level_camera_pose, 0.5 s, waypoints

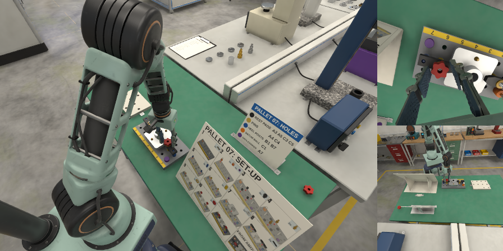R -106 701 495, 0 100 0, -94 0 34, 45. Base. Camera 1655, -1 77 64, 100 2 0
R474675374500600500406500534045 B500500500

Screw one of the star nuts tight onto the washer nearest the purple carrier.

R474675374500600500402500522006
